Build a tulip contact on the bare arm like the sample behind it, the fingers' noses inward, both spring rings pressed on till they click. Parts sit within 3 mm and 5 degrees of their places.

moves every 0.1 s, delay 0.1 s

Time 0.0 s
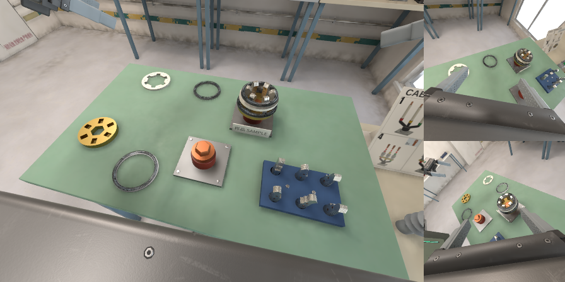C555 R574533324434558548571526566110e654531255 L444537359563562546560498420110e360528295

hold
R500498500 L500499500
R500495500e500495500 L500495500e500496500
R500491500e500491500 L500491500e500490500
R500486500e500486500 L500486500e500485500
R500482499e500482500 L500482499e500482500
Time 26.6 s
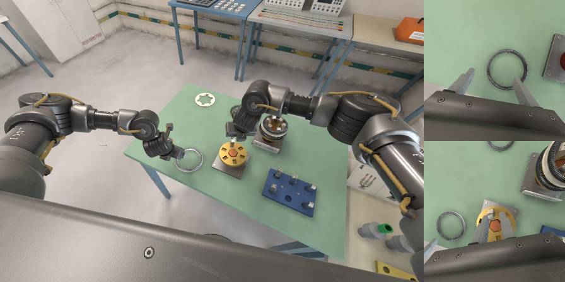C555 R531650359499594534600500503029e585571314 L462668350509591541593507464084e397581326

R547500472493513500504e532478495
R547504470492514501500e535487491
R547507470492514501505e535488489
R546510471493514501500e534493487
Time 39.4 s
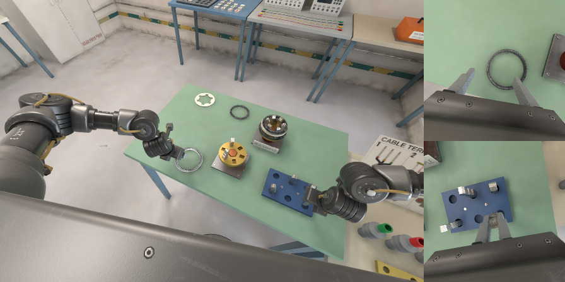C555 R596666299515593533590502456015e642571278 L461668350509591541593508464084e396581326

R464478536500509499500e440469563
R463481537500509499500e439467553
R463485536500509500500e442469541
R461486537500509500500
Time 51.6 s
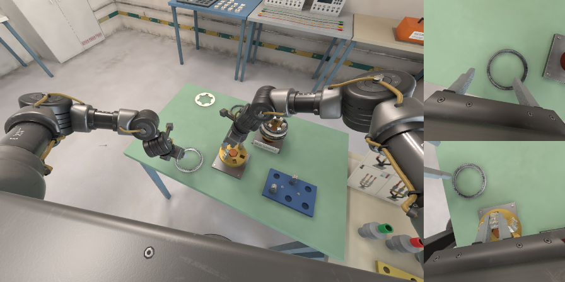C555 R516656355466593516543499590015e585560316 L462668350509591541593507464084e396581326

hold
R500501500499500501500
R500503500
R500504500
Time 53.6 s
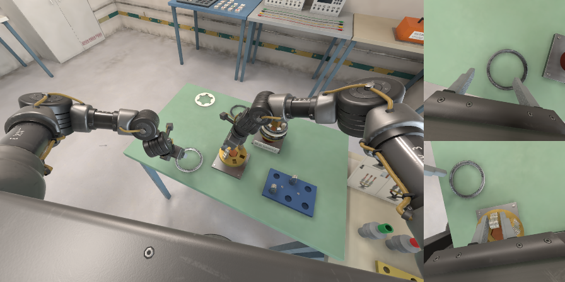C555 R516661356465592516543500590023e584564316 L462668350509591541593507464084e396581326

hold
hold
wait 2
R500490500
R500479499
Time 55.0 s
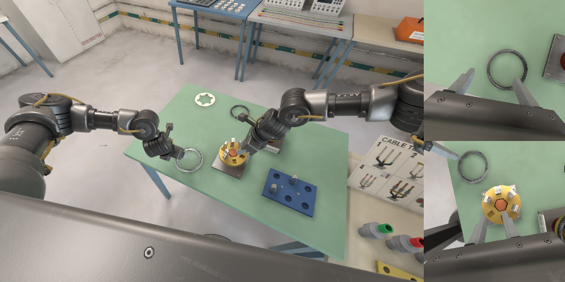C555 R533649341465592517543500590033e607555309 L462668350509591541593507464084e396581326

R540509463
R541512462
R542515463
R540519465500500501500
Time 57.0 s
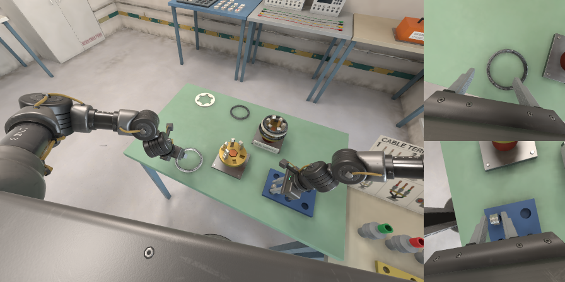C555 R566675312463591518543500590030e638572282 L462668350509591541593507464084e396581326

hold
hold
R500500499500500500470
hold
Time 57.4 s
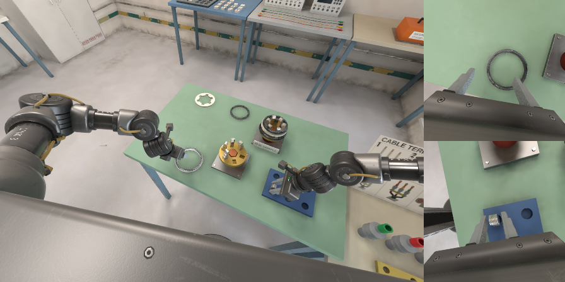C555 R566677312463591518543500590030e638573282 L462668350509591541593507464084e396581326

hold
hold
hold
hold
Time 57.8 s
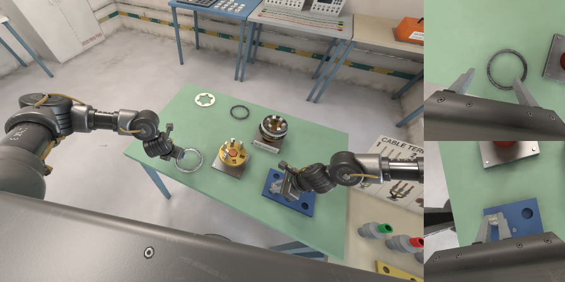C555 R566677312463591518543500590015e638573282 L462668350509591541593507464084e396581326

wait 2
R500489500
R498477502
R491465510
R483460519e490470520
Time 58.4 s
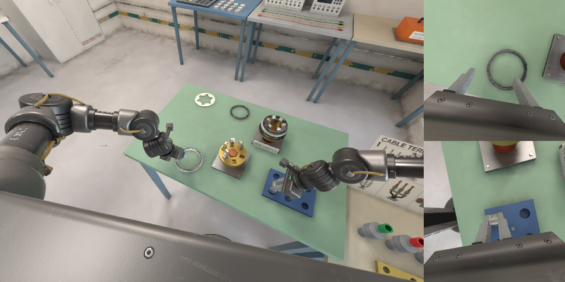C555 R565671312463591518544500590015e638571282 L461668350509591541593507464084e396581326

R474462529e478471530
R468469535e471477533
R464476539
R464482541
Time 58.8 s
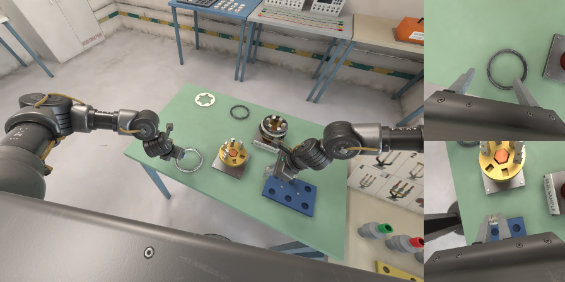C555 R553656326463591518543500590015e628558296 L462668350509591541593507464084e396581326

R464487540
R464490540
R468496535
R475502528
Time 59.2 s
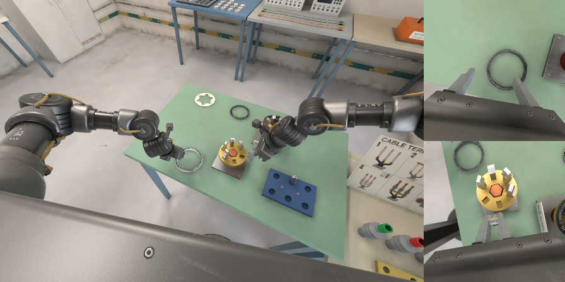C555 R538652342463591517543500590015e612557307 L462668350509591541593507464084e396581326

R485509517
R494512507
R499509501
hold
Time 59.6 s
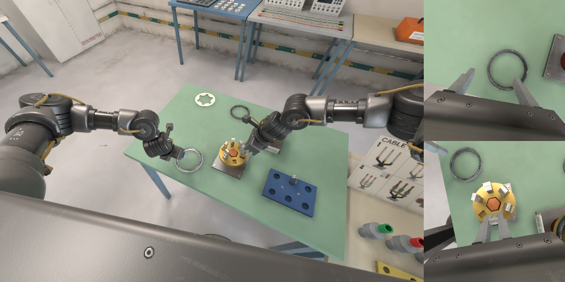C555 R534656347464591518543500590015e607560309 L462668350509591541593507464084e397581326

R500499499500499500500
hold
hold
R500501500
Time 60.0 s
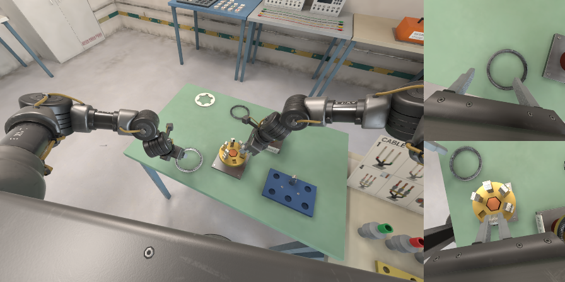C555 R534656347463591517543500590015e607560309 L462668350509591541593507464084e396581326

R501502499
R501504498
R500504499500499500500
R500505500
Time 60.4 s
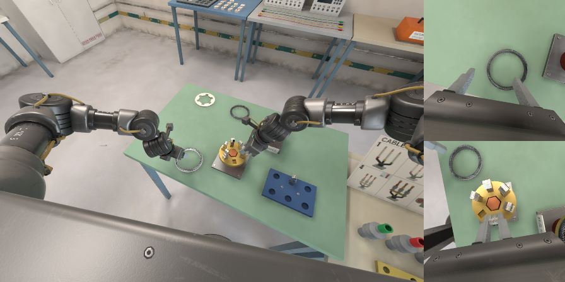C555 R534657347463591517543500590015e606561309 L462668350509591541593507464084e396581326

R500505500
R500505499
R500505499
R500505500
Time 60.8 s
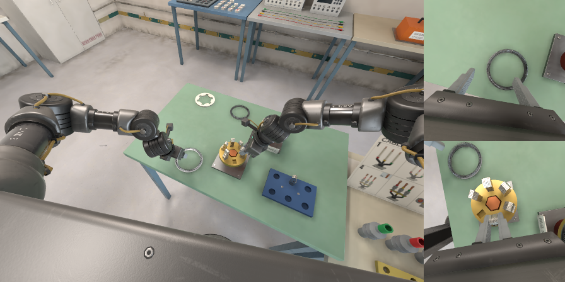C555 R534660347463591517542500591015e606563309 L462668350509591541593507464084e396581326

R500505500
hold
R500501499
hold
hold
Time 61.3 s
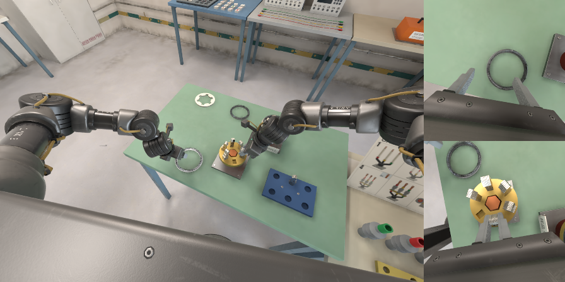C555 R534661347463591517542500591015e606564309 L462668350509591541593507464084e396581326

R500502500500500500510
R500502500500500500506
hold
R500500500
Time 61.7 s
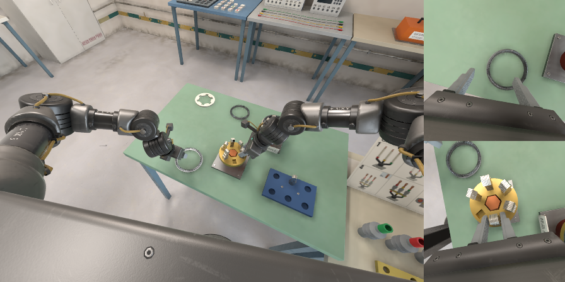C555 R534662347463591517542500591025e606564309 L462668350509591541593507464084e396581326

hold
hold
hold
hold
R500491500
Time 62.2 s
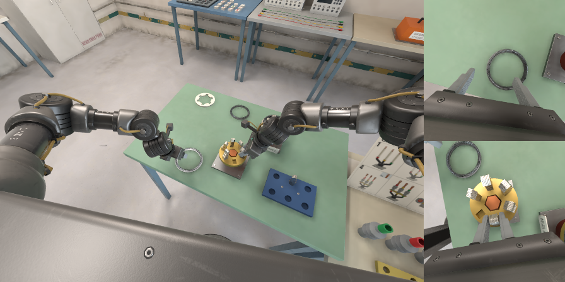C555 R534661347463591517542500591021e606564309 L462668350509591541593507464084e396581326

R500481500
R503475499
R508476496500500500503
R522482490e521482491
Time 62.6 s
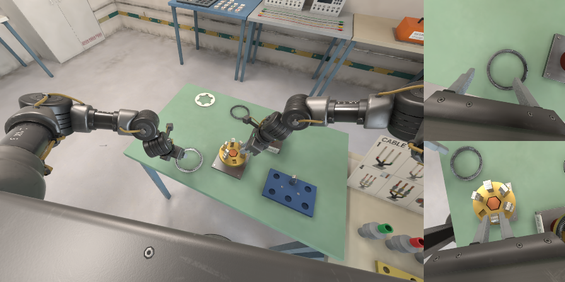C555 R536653346463591517542500591024e609558308 L462668350509591541593507464084e396581326

R536487484500500500505
R546494480500501501500
R550499478500501501505
R550504478
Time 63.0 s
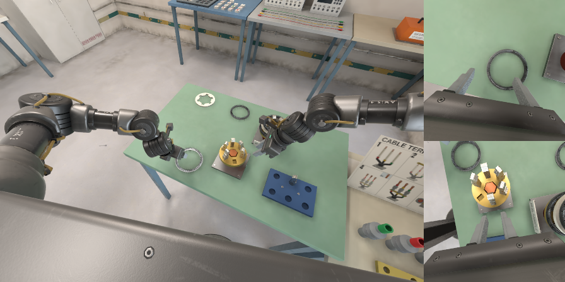C555 R550650340463591518543500590034e620554302 L462668350509591541593507464084e396581326

R549506478500500500504
R548509478
R548511478e531502466
R547515479e527502468
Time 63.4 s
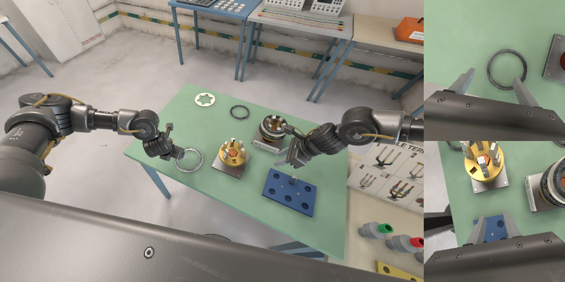C555 R570652331463591518543500590038e636555288 L462668350509591541593507464084e396581326

R545519480500500501500
R539524483
R530525488500501500503e513519477
R517524492e506520486
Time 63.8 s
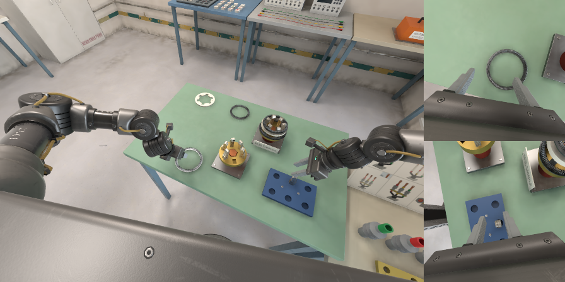C555 R588662323462591518543500590040e647559274 L461668350509591541593507464084e396581326

R508519496
R501510500
R500504500
hold
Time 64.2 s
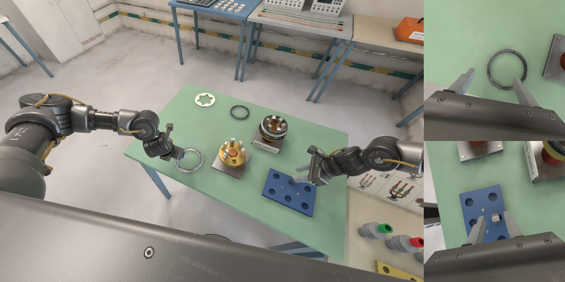C555 R590667322462591518543500590041e647564272 L462668350509591541593507464084e396582326

hold
hold
hold
hold
R499506501500500500496
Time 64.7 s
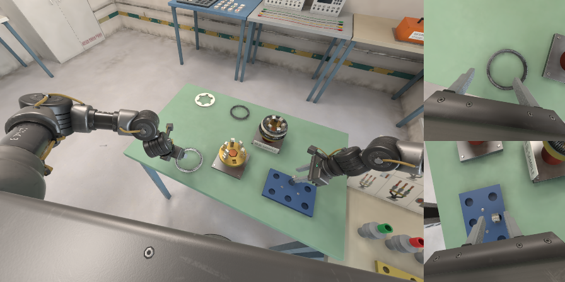C555 R590667322462591518544500590041e647564272 L462668350509591541593507464084e396582326

R499512501500500500492
R500516500
R500517500500500500496
R500516500
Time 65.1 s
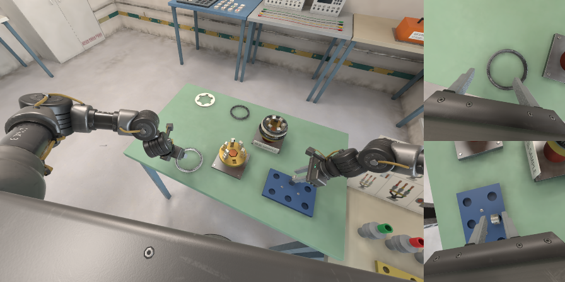C555 R590671322462591518544500590033e646567273 L462668350509591541593507464084e396582326

R499513500
R500507500
hold
R500500500
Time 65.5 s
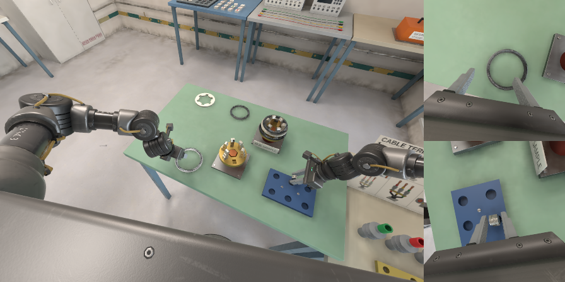C555 R590677322462591518544500590030e645570274 L462668350509591541593507464084e396582326

R500500499500500500470
hold
R500500500
hold
hold
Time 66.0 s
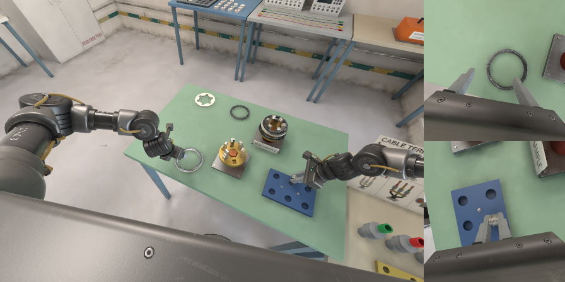C555 R590677322462591518544500590015e645570274 L462668350509591541593507464084e396582326

hold
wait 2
R500489500
R498478501500501500500
R488466504500505500500
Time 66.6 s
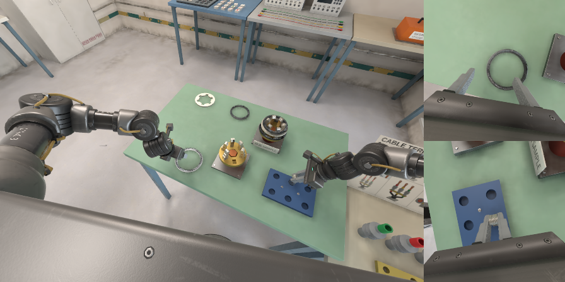C555 R590674322463591518544500590015e645569274 L462668350509591541593507464084e396582326

R476461507500511500500
R465463511500515500500e494484514
R459471513500518500500e487490522
R458479513500519500500e481496527
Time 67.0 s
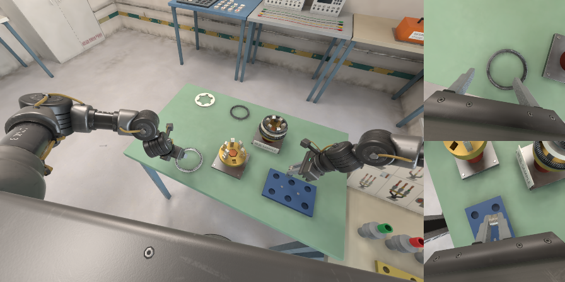C555 R578659326467591525560500580015e644562278 L462668350509591541593507464084e396581326

R457483514500520501500e475499531
R458486513500520501500e470497535
R458487513500519500500
R458489513500519500500
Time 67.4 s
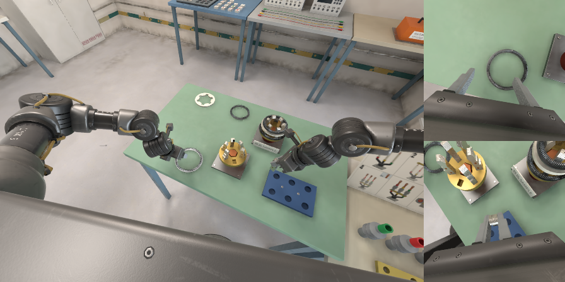C555 R563653331474591532578500563015e635561288 L461668350509591541593507464084e396581326

R458492512500519500500
R458494512500520500500
R458495512500520500500
R459497512500520500500
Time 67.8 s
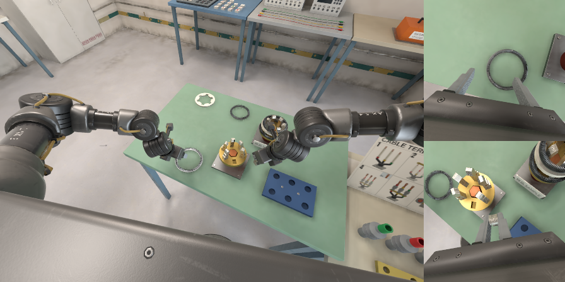C555 R546650336483591538592500540015e617561303 L462668350509591541593507464084e396581326

R460500512500519500500
R464505510500517500500
R470509508500515500500
R482513505500509500500e467508506
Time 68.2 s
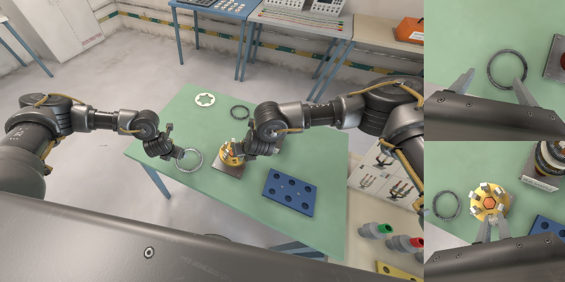C555 R529652341494591541599500513015e589563315 L462668350509591541593507464084e397581326

R492514502501504500500
R499509500
hold
hold
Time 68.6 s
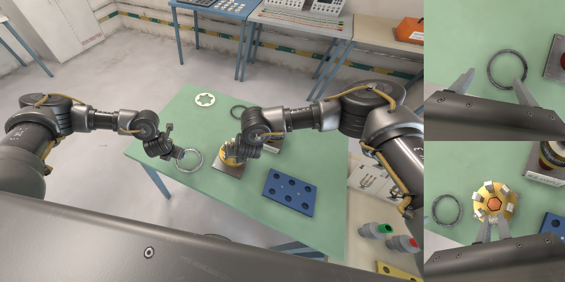C555 R527656342496591542600500509015e584565315 L462668350509591541593507464084e396581326

hold
hold
R500501500499501500500
R501503500
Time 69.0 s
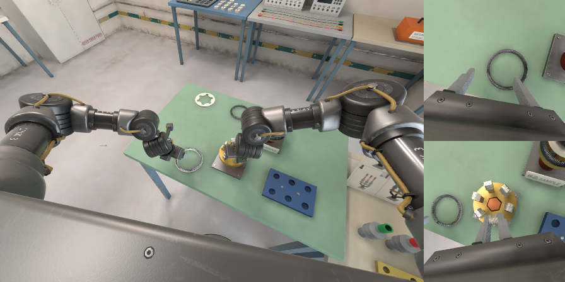C555 R527656342496591542600500509015e585565315 L462668350509591541593507464084e396581326

R501504499499501500500
R501504499500501500500
R500504499
R500505500
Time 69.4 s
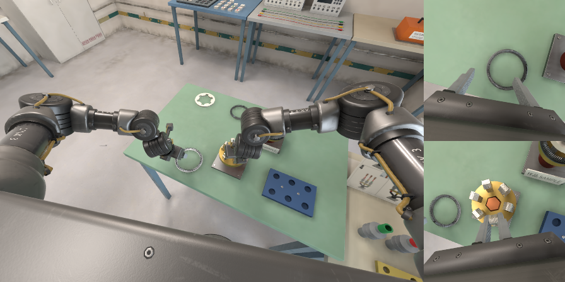C555 R527658342497591541600500508015e584566315 L462668350509591541593507464084e396581326

R500505500
R500505500
R500504499
R500504499
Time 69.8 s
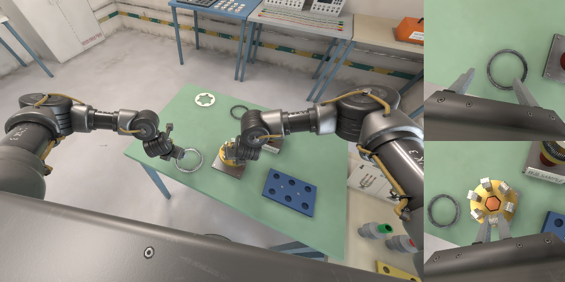C555 R527660342497591541600500508015e584568315 L462668350509591541593507464084e396581326

R500503499
hold
R500501500
hold
hold
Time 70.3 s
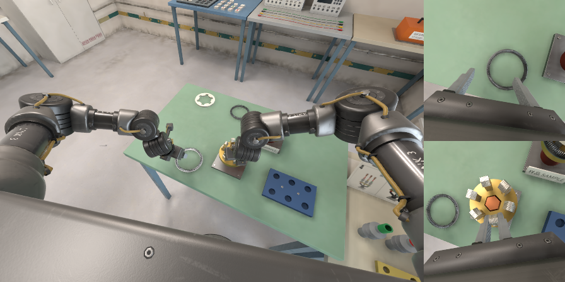C555 R527661342497591541600500508015e584569315 L462668350509591541593507464084e396581326

R500500500
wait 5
R500499500
hold
R500500500500500500510
R500500500500500500506
hold
hold
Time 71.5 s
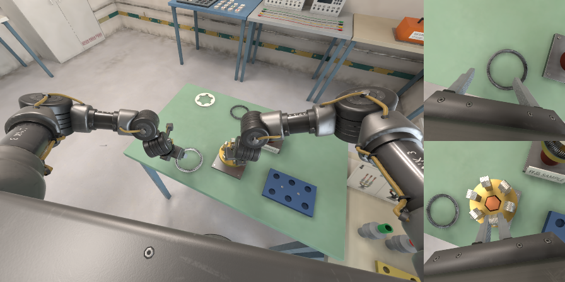C555 R527661342497591541600500508021e584569315 L462668350509591541593507464084e396581326

hold
hold
R500491499 L500495500
R501480499 L501490500499500500500
R506469499500501500500 L504492500496500501500
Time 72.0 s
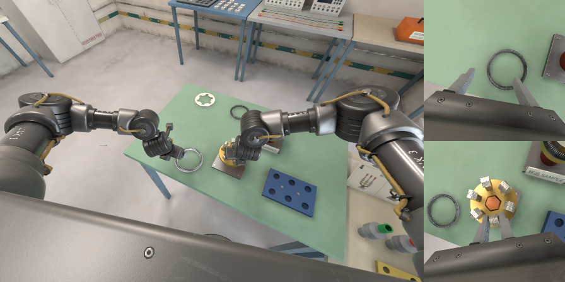C555 R527659342497591541600500508021e584568315 L462667350509591541593507464084e396581326

R514464498500502500514 L509499501492500502500
R527464498500503500500 L514506503487500503500
R539470496500505500531 L517511503484500504500
R548477495500507500500e536470491 L519515503483500504500
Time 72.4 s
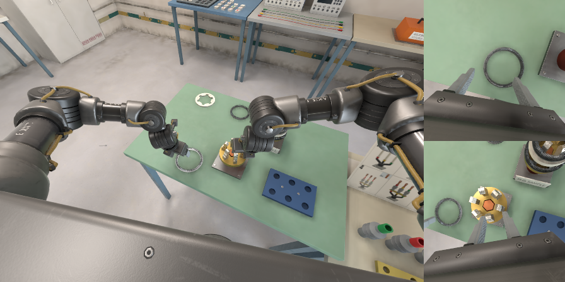C555 R535645341498591541600500504042e590558315 L466667351506596528593505463084e402579330

R551482494500507500528e536467489 L518517502483500504500
R553486494500507499500 L516521502484500503500
R552488493500507499527 L512523501487500503500
R553491493500507500500 L507523500492500502500
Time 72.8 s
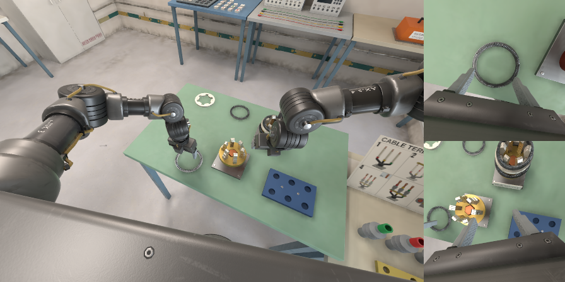C555 R555638339502591542600500495084e605547310 L472675352501600505593501462084e416581334

R554494493500507500518 L504518500
R555497493500508500500e544495469 L501510500499500500500
R553500493500508500500 L500503500
R548504494501507499500
